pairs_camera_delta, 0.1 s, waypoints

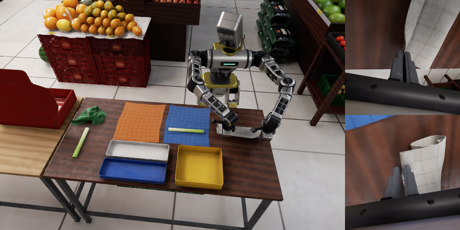R 316 118 1418, 3 46 89, 10 -88 46, 8. L 537 133 1403, 3 46 89, 10 -89 45, 2. Base. Camera 1159, 0 -69 -72

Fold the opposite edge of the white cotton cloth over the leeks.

R: position x=-1 y=+9 z=+16 rotation rx=-2.8 ry=-0.1 rz=+0.7 grip=-1 | L: position x=+0 y=+9 z=+16 rotation rx=-2.9 ry=-0.6 rz=+0.2 grip=+1 | base forward=+0 left=+0 turn_left=+0.0
